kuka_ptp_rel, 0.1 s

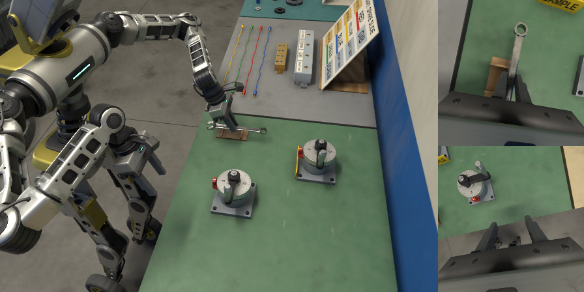R joints 69 49 -57 130 -112 101 62, 408 -169 1072, 38 6 -92, 15 -99 0, 58. L joints 61 57 -79 116 -134 76 72, 463 241 921, 42 7 -90, 17 -99 0, 17. Torso joints 472. Base. Camera 798 -647 1780, -29 64 -71, 93 37 -4

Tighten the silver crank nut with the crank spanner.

R: PTP_REL {A1 0.02, A2 -0.05, A3 -0.02, A4 0.03, A5 -0.01, A6 0.05, A7 0.06}
L: PTP_REL {A1 1.70, A2 -4.82, A3 0.54, A4 -4.13, A5 0.90, A6 2.19, A7 0.40}
L: GRIP(0.0)
